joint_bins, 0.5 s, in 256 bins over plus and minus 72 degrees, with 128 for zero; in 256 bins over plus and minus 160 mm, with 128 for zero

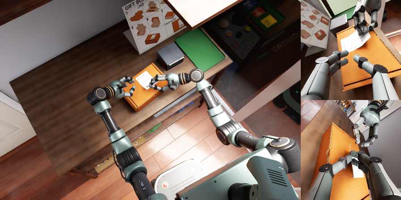R joints 25 -3 81 62 -75 -33, 631 -15 967, 36 87 -34, 62 5 78, 0, tips 0 -5 144, 12 5 146, -12 7 146. L joints 46 3 59 54 -90 -8, 678 80 978, 17 -78 -60, -93 6 -35, 12, tips 0 15 145, 12 -14 147, -12 -14 146. Torso joints 719. Base. Camera 201 226 2089, 30 -16 -94, -46 -89 1

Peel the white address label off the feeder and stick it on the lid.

129 128 126 125 126 133 1 128 128 128 128 128 128 128 128 128 134 118 109 120 141 122 24 128 128 128 128 128 128 128 128 128 128 128 128 128
